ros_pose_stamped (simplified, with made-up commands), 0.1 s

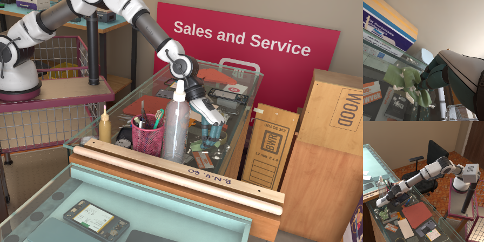R 899 393 917, 13 -13 -98, 87 48 5, 0, tips 15 40 126, 22 51 126, 3 48 126, -13 47 121. Camera 1604 -86 1441, -77 42 -48, 43 90 10
pose: {position: {x: 0.8991, y: 0.3932, z: 0.9168}, orientation: {x: 0.509, y: 0.856, z: -0.021, w: 0.089}}
gripper: {position: 0.0000}
thumb: {thumb_x: 0.0150, thumb_y: 0.0395, thumb_z: 0.1263}
index: {index_x: 0.0219, index_y: 0.0511, index_z: 0.1258}
middle: {middle_x: 0.0034, middle_y: 0.0479, middle_z: 0.1259}
ring: {ring_x: -0.0126, ring_y: 0.0467, ring_z: 0.1214}

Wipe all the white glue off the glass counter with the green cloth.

pose: {position: {x: 0.9044, y: 0.4061, z: 0.9160}, orientation: {x: 0.509, y: 0.856, z: -0.022, w: 0.089}}
thumb: {thumb_x: 0.0160, thumb_y: 0.0595, thumb_z: 0.1203}
index: {index_x: 0.0202, index_y: 0.0403, index_z: 0.1219}
middle: {middle_x: 0.0041, middle_y: 0.0441, middle_z: 0.1240}
ring: {ring_x: -0.0125, ring_y: 0.0465, ring_z: 0.1212}
